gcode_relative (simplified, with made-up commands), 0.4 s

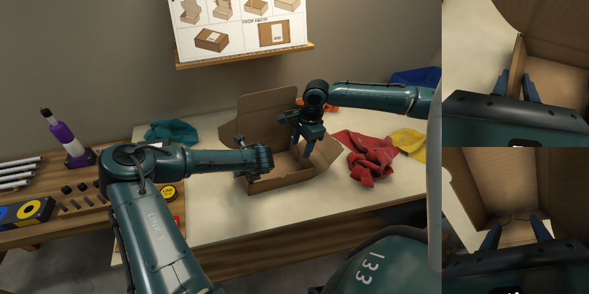R 531 -124 81, -1 0 -100, 100 8 -1, 60. L 518 81 40, 55 3 -83, 6 -100 0, 30. Base. Camera 83 212 600, 71 -9 -70, -20 -98 -7

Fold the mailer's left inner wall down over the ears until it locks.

T1 G91 G1 X0.0 Y0.0 Z0.0 A0.0 B0.0 C0.0 S60.9
T2 G91 G1 X-0.1 Y7.8 Z-0.5 A-0.3 B-0.2 C-0.2 S13.9
